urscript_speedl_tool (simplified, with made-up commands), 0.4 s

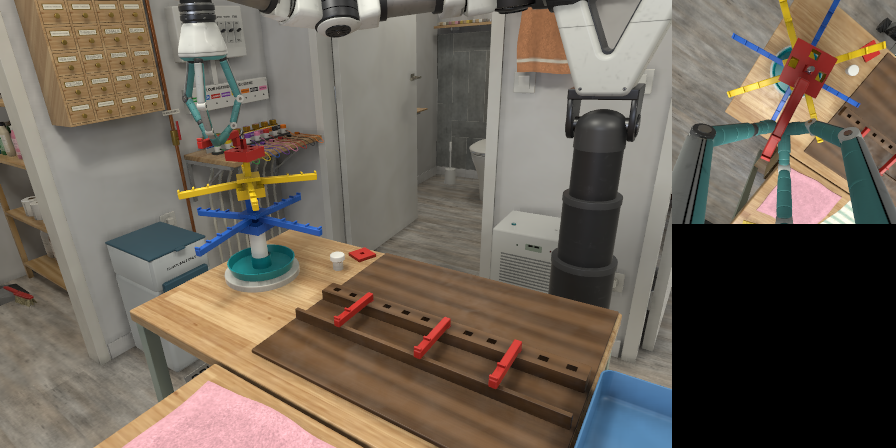R -237 163 862, -3 100 2, 84 4 -54, 5, tips 0 -16 198, 6 2 197, -3 2 198. Base. Camera 1339, -3 38 93, 100 7 0

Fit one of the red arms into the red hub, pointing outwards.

speedl(in_tool([-0.001, 0.002, 0.025, -0.02, 0.00, 0.00]), a=5)
rq_move(217)
set_thumb([0.000, 0.000, 0.000])
set_index([0.000, 0.000, 0.000])
set_middle([0.000, 0.000, 0.000])
set_base([0.000, 0.000, 0.000])
